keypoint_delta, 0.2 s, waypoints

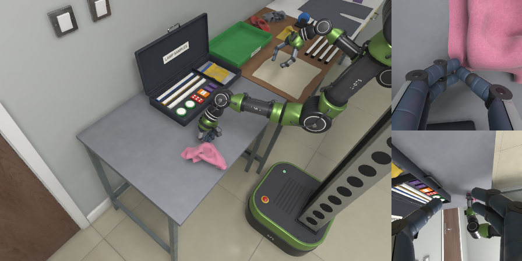R 451 738 1066, -53 74 -40, 60 0 -80, 41, tips 0 -29 146, 12 28 146, -12 28 147. L 104 935 722, 6 100 4, -85 8 -52, 0, tips 0 7 145, 12 -4 147, -12 -4 147. Base. Camera 1761, 4 77 63, 100 -5 0

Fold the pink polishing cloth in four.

R501500500t500500500i500500500m500500500 L502481502501499499502499499t500488494i500510495m500510495 B500500500
